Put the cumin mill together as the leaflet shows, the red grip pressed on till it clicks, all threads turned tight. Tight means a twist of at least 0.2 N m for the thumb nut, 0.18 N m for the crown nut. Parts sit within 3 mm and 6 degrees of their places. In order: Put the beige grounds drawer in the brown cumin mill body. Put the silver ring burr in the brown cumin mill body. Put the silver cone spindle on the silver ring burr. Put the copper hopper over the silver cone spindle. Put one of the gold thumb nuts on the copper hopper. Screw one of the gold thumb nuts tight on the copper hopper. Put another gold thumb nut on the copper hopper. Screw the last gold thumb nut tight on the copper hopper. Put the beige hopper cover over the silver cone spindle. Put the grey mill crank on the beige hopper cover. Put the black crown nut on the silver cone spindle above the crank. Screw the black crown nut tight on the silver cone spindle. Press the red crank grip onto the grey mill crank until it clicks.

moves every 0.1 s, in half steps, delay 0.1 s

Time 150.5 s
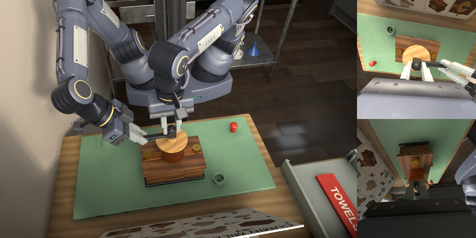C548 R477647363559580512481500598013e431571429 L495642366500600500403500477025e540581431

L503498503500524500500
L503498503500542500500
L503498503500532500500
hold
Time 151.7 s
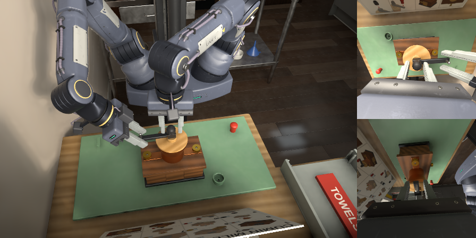C548 R477646363559580512481500598036e431571429 L496642366500600500400500498036e541582430

hold
hold
L507478505500496500500
R503494503500500500509 L518456506500492500500
R505476505500502500500 L543444511500482500500
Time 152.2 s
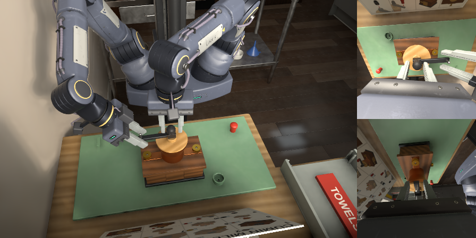C548 R477647363559580512481500598036e431571428 L496640367500600500400500497036e541581431

R512454508498506502500 L569442514500470500500
R532440517498518509500 L585450516500460500500
R551438528499530513500 L590464519500458500500
R565452535500538516500 L595476520500456500500
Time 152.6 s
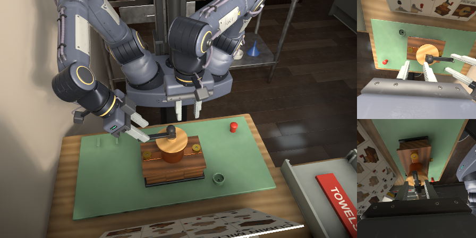C548 R480638364557582507488500599045e431568434 L509628369500600500403500476036e548576437

R574472539502544518500 L596482518500456500500e543474540
R579490544502548520500 L598488517500454500500e540478540
R577502545504548520500 L596492518500456500500
R575510545506548517500 L594496518500456500500
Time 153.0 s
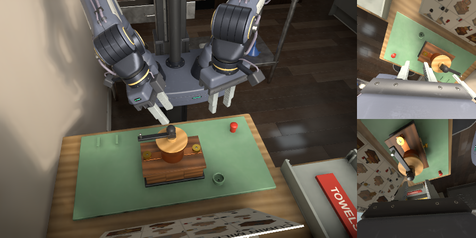C548 R495632373545589491520500598045e435562446 L530624373500600500417500444036e559570446

R575518545508548517500 L596500518500454500500
R575524545510548516500 L594504518500456500500
R574528547512546516500 L594506518500456500500
R574534547511546514500 L596510518500454498500
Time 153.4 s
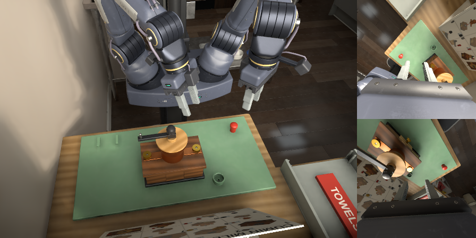C548 R512635382528594483553500585045e445560449 L551625377499600500440500420036e567567454

R571538546513546512500 L592516519500456498500
R569544546515546511500e596512499 L588522518500458500500
R568548547515544511500 L575526514500464500500
R567554545514542509500 L552526511500476500500
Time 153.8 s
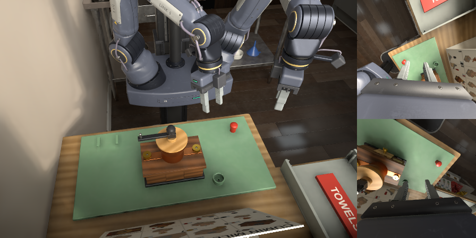C548 R528644392512598485579500562045e464561448 L572628380499600500471500404036e573566459

R563560544513540505500 L526524509500488500500
R558568543513538505500 L509514504500494498500
R554574539513534503500 L500504502
R543578529511526502500
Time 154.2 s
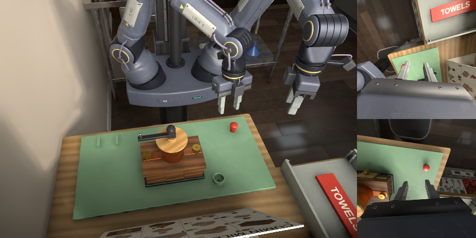C548 R542658402502600494594501535045e483567448 L580634382500600500483500401036e575566460

R531578522508520500500
R518564515504512499500
R506542507502504500500
R501522504
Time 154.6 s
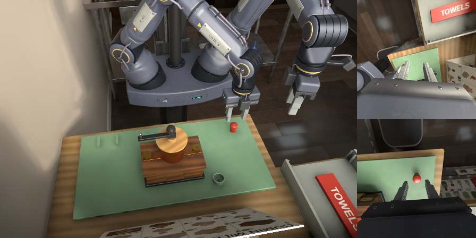C548 R550674407500600499598500520045e495575445 L580634382500600500483500401036e575566460

hold
hold
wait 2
R496498501
R494498501 L494498501
